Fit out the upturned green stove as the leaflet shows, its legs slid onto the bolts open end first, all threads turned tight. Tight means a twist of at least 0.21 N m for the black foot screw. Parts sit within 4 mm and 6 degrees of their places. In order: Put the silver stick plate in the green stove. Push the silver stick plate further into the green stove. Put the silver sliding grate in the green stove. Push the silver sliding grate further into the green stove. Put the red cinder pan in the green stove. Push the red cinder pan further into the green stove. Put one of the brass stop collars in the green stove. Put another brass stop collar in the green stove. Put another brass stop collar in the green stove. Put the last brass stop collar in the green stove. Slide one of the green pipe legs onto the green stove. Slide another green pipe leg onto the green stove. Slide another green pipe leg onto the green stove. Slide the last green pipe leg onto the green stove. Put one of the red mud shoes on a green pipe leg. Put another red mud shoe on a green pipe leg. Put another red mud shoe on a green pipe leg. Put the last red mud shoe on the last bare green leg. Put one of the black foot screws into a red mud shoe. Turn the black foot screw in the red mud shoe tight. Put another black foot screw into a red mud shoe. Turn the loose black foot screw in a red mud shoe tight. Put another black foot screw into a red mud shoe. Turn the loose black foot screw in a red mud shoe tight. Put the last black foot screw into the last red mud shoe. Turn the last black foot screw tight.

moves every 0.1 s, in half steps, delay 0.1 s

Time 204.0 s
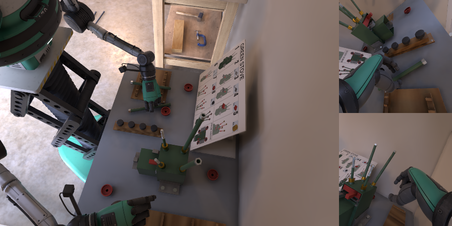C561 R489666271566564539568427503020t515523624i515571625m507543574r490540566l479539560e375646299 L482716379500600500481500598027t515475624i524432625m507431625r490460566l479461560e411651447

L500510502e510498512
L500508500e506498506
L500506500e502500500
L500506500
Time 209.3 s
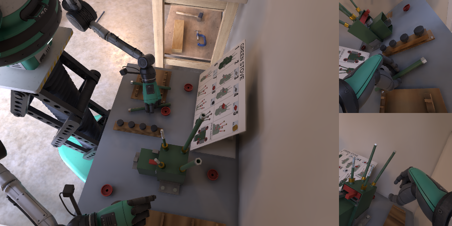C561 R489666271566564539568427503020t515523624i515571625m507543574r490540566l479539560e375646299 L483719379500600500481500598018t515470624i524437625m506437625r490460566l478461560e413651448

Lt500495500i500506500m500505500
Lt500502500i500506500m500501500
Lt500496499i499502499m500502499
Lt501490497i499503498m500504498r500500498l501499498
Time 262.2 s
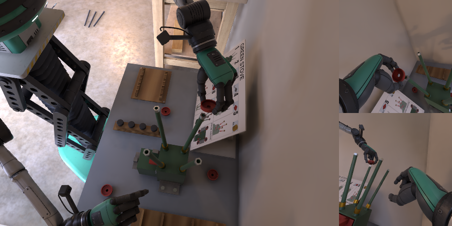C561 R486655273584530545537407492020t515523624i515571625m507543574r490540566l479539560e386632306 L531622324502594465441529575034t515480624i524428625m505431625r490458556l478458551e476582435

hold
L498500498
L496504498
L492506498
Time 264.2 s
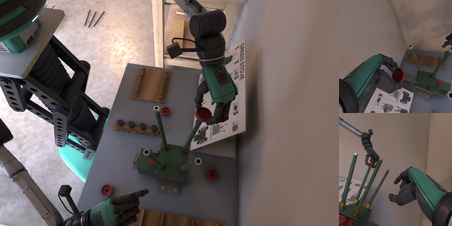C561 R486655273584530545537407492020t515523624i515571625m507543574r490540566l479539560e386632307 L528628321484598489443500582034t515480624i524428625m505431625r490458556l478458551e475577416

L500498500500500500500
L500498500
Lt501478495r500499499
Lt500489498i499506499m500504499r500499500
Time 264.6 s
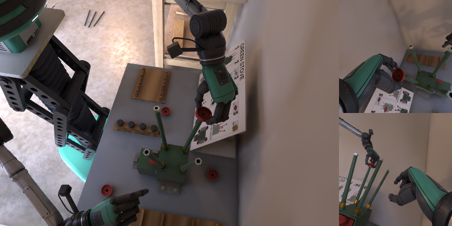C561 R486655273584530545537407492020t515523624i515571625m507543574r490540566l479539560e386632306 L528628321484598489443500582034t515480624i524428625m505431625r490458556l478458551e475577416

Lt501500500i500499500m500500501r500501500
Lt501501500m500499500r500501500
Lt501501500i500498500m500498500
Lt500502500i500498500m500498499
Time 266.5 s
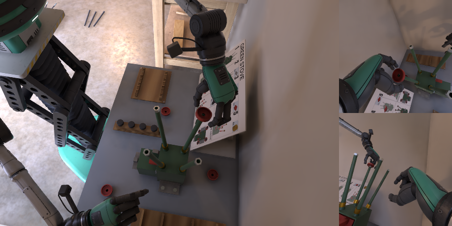C561 R486655273584530545537407492020t515523624i515571625m507543574r490540566l479539560e386632306 L529626321484598488443500582056t515489624i524417626m506417625r490460566l479461560e476576417

L552470555502500498500i500499500
L550500573504500496500e509494538
L528542579504500494500e508516562
L500576572504500494500e502534572
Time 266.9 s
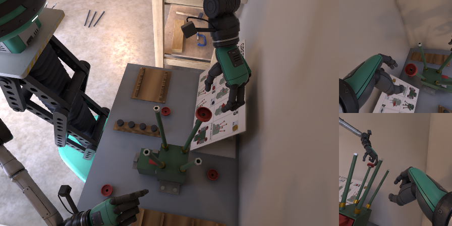C561 R486655273584529545537407492020t515523624i515571625m507543574r490540566l479539560e386632307 L538623333487599490443500582059t515491624i523416626m506416625r490460566l479461560e477576425

L472592559504500496500e494540574
L455598549504500496500
L451600547504500496500
L451600547504500496500
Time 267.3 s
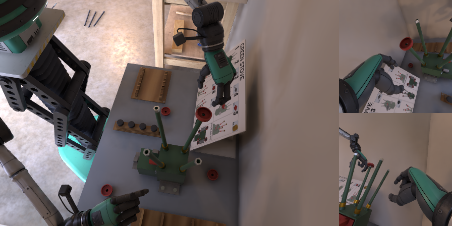C561 R486655274584530545537407492020t515523624i515571625m507543574r490540566l479539560e386632307 L532644346490599493443500582059t515491624i523416626m506416625r490460566l479461560e475585440

L451600547504500496500
L451600547502500496500
L453600549502500496500e477532539
L453600549504500496500
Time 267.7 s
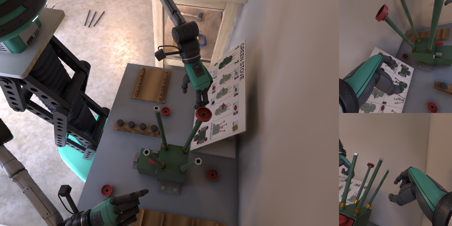C561 R486655274584530545537407492020t515523624i515571625m507543574r490540566l479539560e386632306 L521666357494600495442500582059t515491624i523416626m506416625r490460566l479461560e470593450

L451600547504500496500
L451600547504500496500
L453600547504500494500
L453600547504500494500
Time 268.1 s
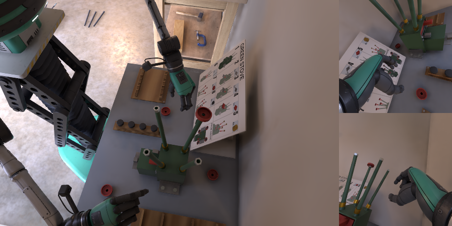C561 R486655273584530545537407492020t515523624i515571625m507543574r490540566l479539560e386632306 L511688367497600498442500582059t515491624i523416626m506416625r490460566l479461560e463603456

L455600545504500496500
L467584535
L480562517502500498500
L494536506
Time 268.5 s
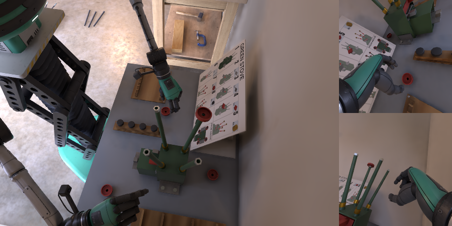C561 R486655274584530545537407492020t515523624i515571625m507543574r490540566l479539560e386632307 L503708376499600500443500582059t515491624i523416626m506416625r490460566l479461560e456611455

L498514500
hold
L500500500
hold
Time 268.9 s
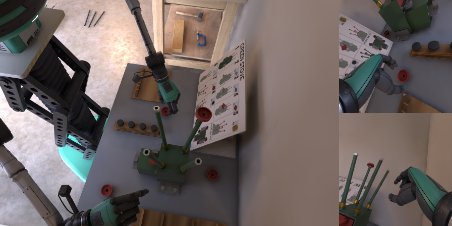C561 R486655273584530545537407492020t515523624i515571625m507543574r490540566l479539560e386632307 L502711376500600500443500582059t515491624i523416626m506416625r490460566l479461560e456612454

L498504498
L494512496
L492520494
L494524494498500500500
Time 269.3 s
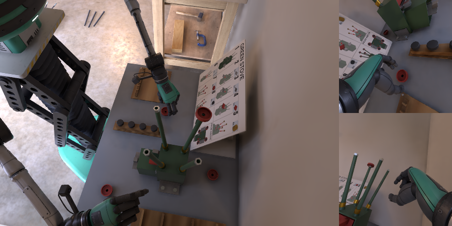C561 R486655274584530545537407492020t515523624i515571625m507543574r490540566l479539560e386632307 L501714375500600500443500582059t515491624i523416626m506416625r490460566l479461560e455613452

L496524496
L498520500
L500512500
hold
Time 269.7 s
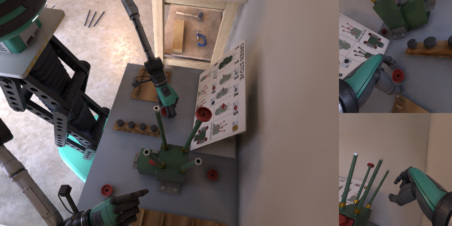C561 R486655273584530545537407492020t515523624i515571625m507543574r490540566l479539560e386632307 L501718375500600500443500582059t515491624i523416626m506416625r490460566l479461560e454614449

L500500500
hold
L500500500t500499500m500501500
Lt500495500i500505500m500505500
hold
Lt500495500i500505500m500505500
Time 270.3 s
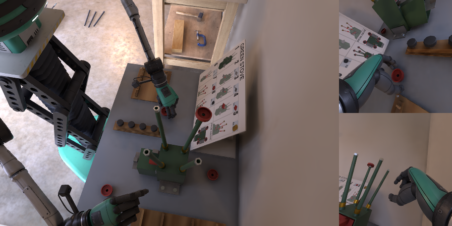C561 R486655274584530545537407492020t515523624i515571625m507543574r490540566l479539560e386632307 L501718375500600499443500582054t515488624i523418626m506419625r490460566l479461560e454615449

Lt500496500i500505500m500505500
Lt500496500i500505500m500505500
Lt500496500i500505500m500505500
Lt500496500i500505500m500505500
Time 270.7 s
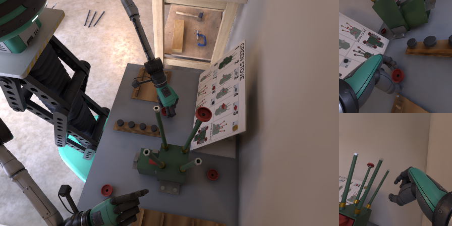C561 R486655273584530545537407492020t515523624i515571625m507543574r490540566l479539560e386632307 L501718375500600499443500582042t515483625i523425626m506425625r490460566l479461560e454615449

Lt500496500i500506500m500505500
Lt500501500i500506500m500501500
Lt500495499i500502499m500502499
Lt501485497i499505498m500506498r500500498l500499498
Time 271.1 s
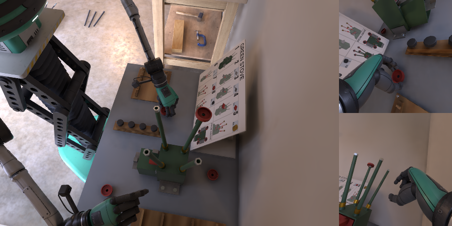C561 R486655273584530545537407492020t515523624i515571625m507543574r490540566l479539560e386632307 L501718375500600499443500582039t515483625i524429626m506428626r490460566l479461560e454615449

Lt502476495i499508498m500510497r500500497l501500497
Lt502476495i499510498m499511497l501499497
Lt501477494i499512497m499512496r500500497l501499497
Lr500500497
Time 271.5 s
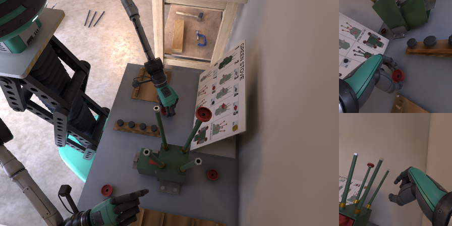C561 R486655274584530545537407492020t515523624i515571625m507543574r490540566l479539560e386632307 L501718375500600499443500582035t516479624i524429625m506428625r490460563l479461557e454615449

Ll500500498
Lr500500497l500500498
L500488500
L500470500r500499497l500499498
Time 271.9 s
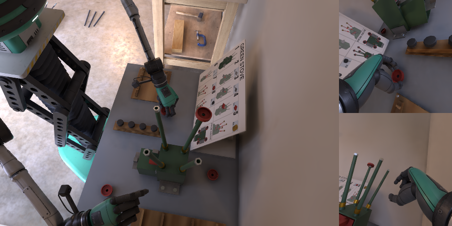C561 R486655273584530545537407492020t515523624i515571625m507543574r490540566l479539560e386632307 L501718375500600500443500582035t515479624i524429625m506428625r490460560l479460554e454614450

L500446496
L500422492496500498500e507476548
L500402484492500494500r500499499l500499498e503474552
L497390474490500492500e499476548
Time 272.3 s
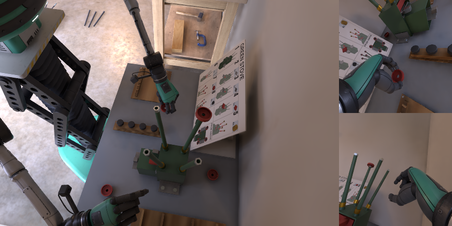C561 R486655274584530545537407492020t515523624i515571625m507543574r490540566l479539560e386632307 L501701373502600496442504582035t515479624i524429625m506428625r490459557l478459552e455610460

L495384468488500492500
L495384466486500490500r499499499
L495386462486500490500
L495386458486500490500
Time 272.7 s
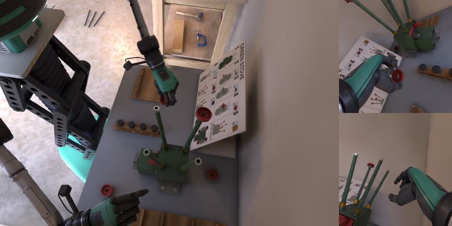C561 R486655274584529545537407492020t515523624i515571625m507543574r490540566l479539560e386632306 L500676365510599486443517581035t515479624i524429625m506428625r490458556l478458551e454607467

L495388452486500490500
L495392448486500490500e514488494
L492392444486500490500
L494394440486500490500
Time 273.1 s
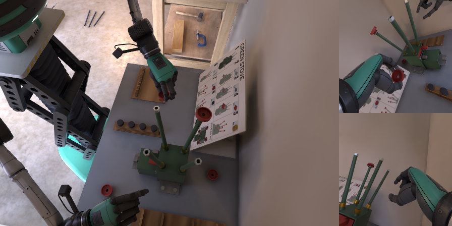C561 R486655274584530545537407492020t515523624i515571625m507543574r490540566l479539560e386632306 L499651353517596476445530578035t515479624i524429625m506428625r489458556l478458551e456604466

L492398436486500492500
L492398434486500490500
L492398434486500490500
L492402434486500490500e527494447
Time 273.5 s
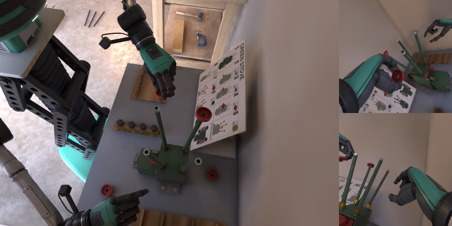C561 R486655274584530545537407492020t515523624i515571625m507543574r490540566l479539560e386632306 L498632341523592467447540575035t515479624i524429625m506428625r489458556l478458551e460605458

L494432444488500492500
L499480460494500494500
L501504480
L500506494498500498500
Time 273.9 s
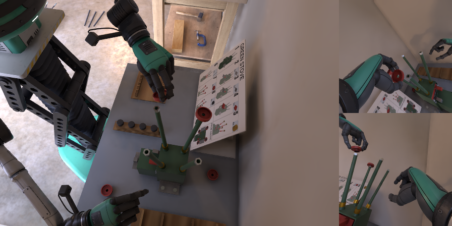C561 R486655273584530545537407492020t515523624i515571625m507543574r490540566l479539560e386632307 L497621330527588461449547572035t515479624i524429625m506428625r489458556l478458551e463605450

hold
hold
hold
L498500498
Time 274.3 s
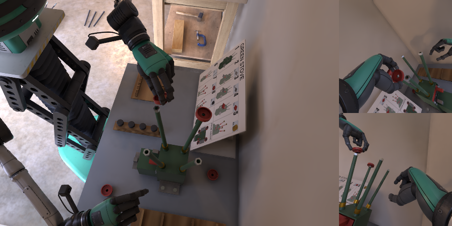C561 R486655274584530545537407492020t515523624i515571625m507543574r490540566l479539560e386632307 L497622330528588461449548571035t515479624i524429625m506428625r489458556l478458551e462606450

L494502498
L490504498
L490506498
L490506496
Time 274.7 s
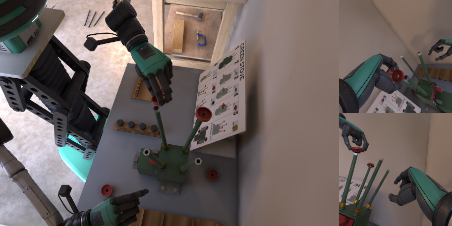C561 R486655273584530545537407492020t515523624i515571625m507543574r490540566l479539560e386632307 L495623329528588461449548572035t515479624i524429625m506428625r489458556l478458551e462607450

L490506496
L490504496
L490504498
L492506498
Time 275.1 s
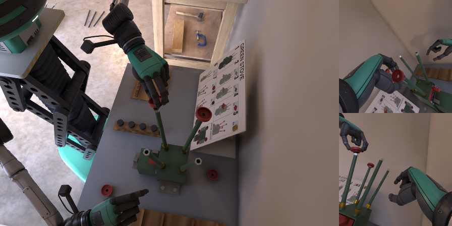C561 R486655273584530545537407492020t515523624i515571625m507543574r490540566l479539560e386632307 L493624328528588461449548572035t515479624i524429625m506428625r489458556l478458551e461608449

L492508496
L496506494502500502500
L502502494504500502500
L506500492508500506500
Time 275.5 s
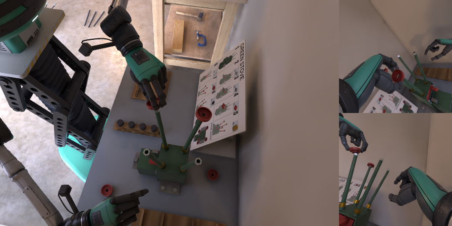C561 R486655274584530545537407492020t515523624i515571625m507543574r490540566l479539560e386632307 L493625327526589463449546573035t515479624i524429625m506428625r489458556l478458551e461608448

L506500492514500512500
L506498492520500515500
L506500492523500517500
L504502494522500515500
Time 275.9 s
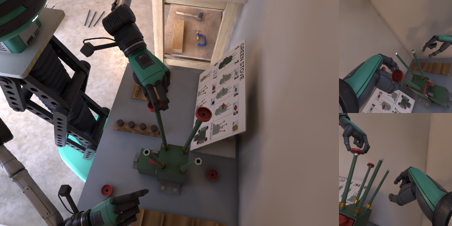C561 R486655274584530545537407492020t515523624i515571625m507543574r490540566l479539560e386632307 L494626326517595475445531577035t515479624i524429625m506428625r489458556l478458551e466603441

L502502496518500511500
L502500498510500508500
L500498498
hold
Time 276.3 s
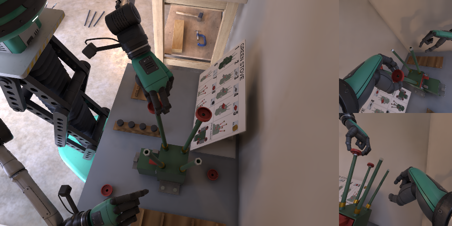C561 R486655273584530545537407492020t515523624i515571625m507543574r490540566l479539560e386632307 L494627326511598483443520580035t515479624i524429625m506428625r489458556l478458551e468600437

hold
Lt501479495i498511498m500511497r500499500
Lt501491498i499505499m500505498
Lt500501500i501500500m500499500r500501500
Li501499500r500501500
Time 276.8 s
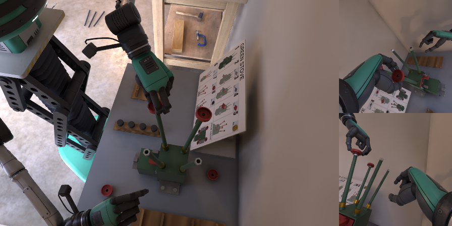C561 R486655273584530545537407492020t515523624i515571625m507543574r490540566l479539560e386632307 L494626325512598483443520580037t515481624i524429625m506428625r490457556l478458551e468600437

Lt500501500i500498500m500498500
Lt500501500i500498500m500498500
Lt500503500i500496500m500496500
Lt500506500i500492500m500493500r500500503l500502504
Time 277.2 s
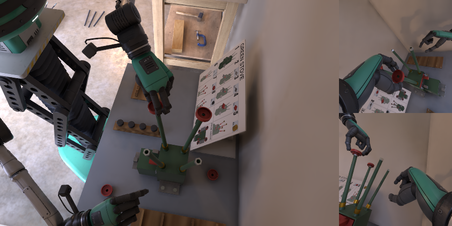C561 R486655274584530545537407492020t515523624i515571625m507543574r490540566l479539560e386632307 L494626326512598483443520580041t515483624i524427625m506425625r490458556l478458551e468600437

Lr500501504l500501503
Lt500503500r500501507l501502506
Ll501501503
Lr500501505l500500502
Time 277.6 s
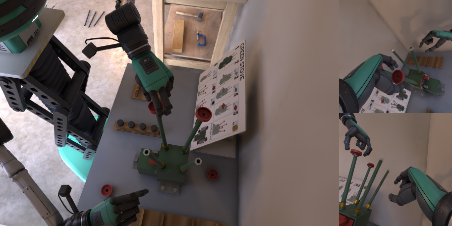C561 R486655273584530545537407492020t515523624i515571625m507543574r490540566l479539560e386632307 L494626326512598483443520580053t515488624i524419625m506419625r490459562l478460556e468600437

Lr500500502l500500502
Lr500500502l501501502
Ll501501503
hold
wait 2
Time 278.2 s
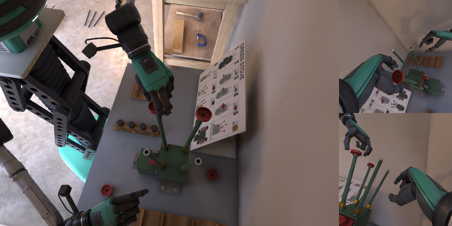C561 R486655273584530545537407492020t515522625i515571625m506543574r490540566l479539560e386632307 L494626326512598483443520580053t515488624i524419625m506419625r490460566l479461560e468600437

Rt500495501i501507502m499500507
Rt500483501i502516502m499504524
Rt500472500i504525501m498528544
Rt500471498i505527497m499559542
Ri506518497m498555525
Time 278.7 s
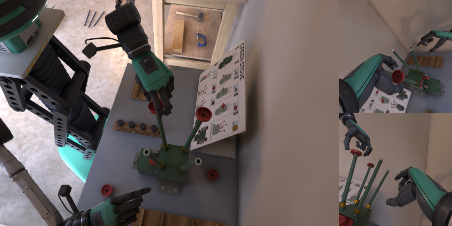C561 R486655273584530545537407492072t515496625i519598627m503569619r490540566l479539560e386632307 L494626326512598483443520580053t515488624i524419625m506419625r490460566l479461560e468600437

Ri505508498m503533505
Rm502513499
hold
hold
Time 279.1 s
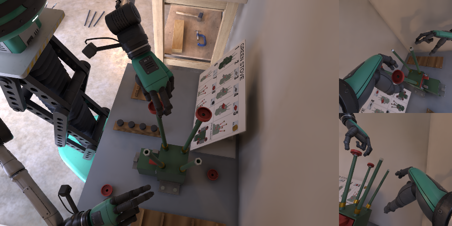C561 R486655273584530545537407492096t515488623i524605624m506605625r490540566l479539560e386632307 L494626326512598483443520580053t515488624i524419625m506419625r490460566l479461560e468600437

R482518507492498514500t500507501i500497501m500496500 L498482504
R464540511483496529500t500513501i500491501m500489500 L498464508500498500500e510482504
R448558515475496541500t500515501i500488501m500487500 L504456516498490498500
R443568520471496547500t500513500i500489500m500487500 L515460524496478494500
